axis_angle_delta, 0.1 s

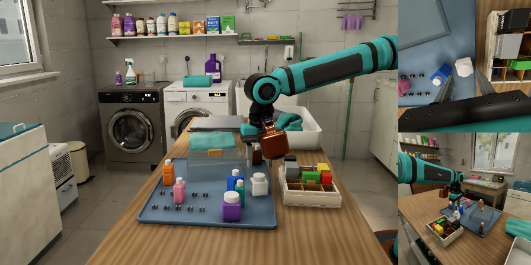R 628 261 926, 0 0 -100, -95 -32 0, 50. Base. Camera 541 1150 1293, 28 -91 -29, -96 -29 -3

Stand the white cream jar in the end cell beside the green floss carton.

position: 0.0 0.0 -3.0; rotation: -0.09 0.06 0.99 0.5
base: 0.0 0.0 0.0
